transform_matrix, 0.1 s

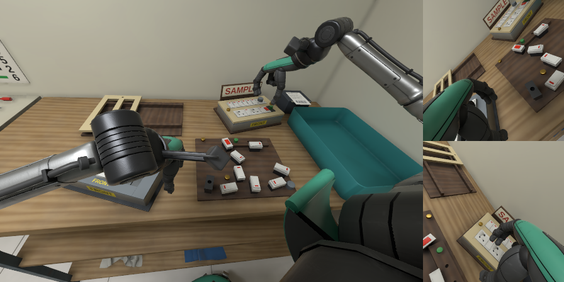R 422 -497 189, -1 1 -100, 100 -3 -1, 55, tips 15 12 125, 24 82 125, 7 82 125, -10 40 66, -21 39 60. L 353 -131 107, 0 0 -100, -79 61 0, 56, tips 15 -11 125, 24 -82 125, 6 -83 125, -9 -40 66, -21 -39 60. Base. Head -35 37. Camera 132 -51 436, 56 -46 -68, -57 -82 8
right matrix: 0.034 0.999 -0.012 0.422 0.999 -0.034 0.008 -0.497 0.007 -0.013 -1.000 0.189; gripper: 0.055; thumb: 0.015 0.012 0.125; index: 0.024 0.082 0.125; middle: 0.007 0.082 0.125; ring: -0.010 0.040 0.066; little: -0.021 0.039 0.060
left matrix: -0.609 -0.793 -0.005 0.353 -0.793 0.609 0.001 -0.131 0.002 0.005 -1.000 0.107; gripper: 0.056; thumb: 0.015 -0.011 0.125; index: 0.024 -0.082 0.125; middle: 0.006 -0.083 0.125; ring: -0.009 -0.040 0.066; little: -0.021 -0.039 0.060
base: 0.000 0.000 0.000
head: -0.617 0.641

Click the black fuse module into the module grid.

right matrix: 0.007 1.000 -0.006 0.417 1.000 -0.007 0.003 -0.515 0.003 -0.006 -1.000 0.191; middle: 0.007 0.082 0.126
left matrix: -0.656 -0.755 -0.010 0.337 -0.755 0.656 -0.005 -0.181 0.011 0.004 -1.000 0.100; thumb: 0.015 -0.011 0.124; index: 0.023 -0.082 0.125; middle: 0.006 -0.082 0.126
